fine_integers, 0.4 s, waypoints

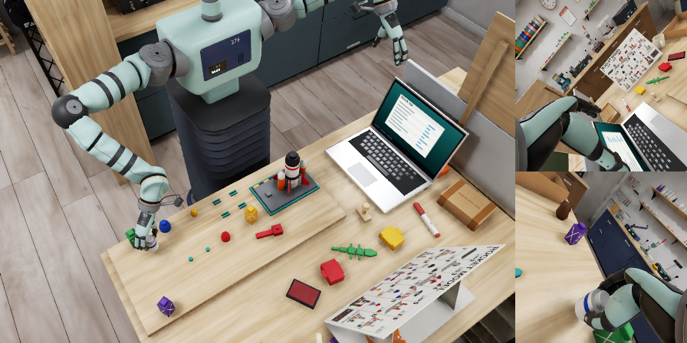R 387 -492 84, 1 -3 -100, 49 -87 3, 32, tips 13 18 104, 18 63 105, 3 62 105. L 437 338 440, 0 0 -100, -100 0 0, 81, tips 13 10 103, 18 -89 104, 3 -90 105. Base. Camera 1097 -550 1254, -51 32 -80, 56 83 -2
38717,-49230,8408,30078,7924,102,3196,1294,1780,10408,1810,6309,10527,304,6164,10512,43728,33750,44012,22220,-22201,-70,8060,1271,1032,10331,1783,-8903,10426,343,-8952,10525,0,0,0

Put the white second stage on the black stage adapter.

39628,-38975,13408,28189,13193,123,1708,1403,3227,10114,1728,5345,10379,403,5592,10412,43762,33832,44018,22217,-22199,-13,8060,1270,1030,10332,1784,-8902,10426,343,-8952,10525,16,58,-7
